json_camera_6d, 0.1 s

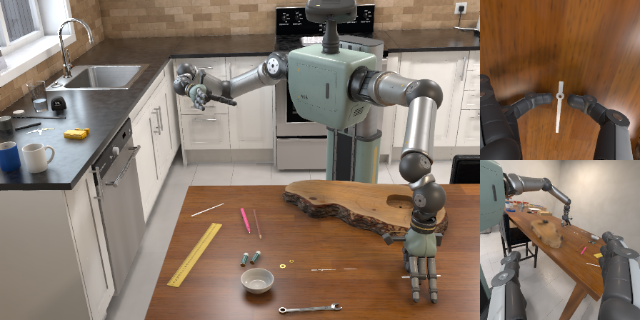R -83 -216 1916, 65 36 -67, -73 5 -68, 126, tips 0 -75 145, 23 74 147, 0 74 147, -23 74 147. L 446 304 1325, -5 92 40, -1 -40 92, 20, tips 0 20 128, 23 -103 129, 0 -18 130, -23 -99 132. Camera 863, -4 -90 -43
{"right": {"position": [-0.083, -0.216, 1.916], "rotation": [0.214, -0.930, -0.299, -0.731, 0.050, -0.681], "gripper": 0.126, "thumb": [0.000, -0.075, 0.145], "index": [0.023, 0.074, 0.147], "middle": [0.000, 0.074, 0.147], "ring": [-0.023, 0.074, 0.147]}, "left": {"position": [0.446, 0.304, 1.325], "rotation": [-0.999, -0.046, -0.028, -0.007, -0.397, 0.918], "gripper": 0.020, "thumb": [0.000, 0.020, 0.128], "index": [0.023, -0.103, 0.129], "middle": [0.000, -0.018, 0.130], "ring": [-0.023, -0.099, 0.132]}}

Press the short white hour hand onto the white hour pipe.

{"right": {"position": [-0.083, -0.216, 1.916], "rotation": [0.214, -0.930, -0.299, -0.731, 0.051, -0.681], "gripper": 0.126, "thumb": [0.000, -0.075, 0.145], "index": [0.023, 0.074, 0.147], "middle": [0.000, 0.074, 0.147], "ring": [-0.023, 0.074, 0.147]}, "left": {"position": [0.445, 0.306, 1.326], "rotation": [-0.998, -0.047, -0.028, -0.007, -0.398, 0.917], "gripper": 0.021, "thumb": [0.000, 0.020, 0.129], "index": [0.023, -0.103, 0.129], "middle": [0.000, -0.018, 0.131], "ring": [-0.023, -0.101, 0.131]}}
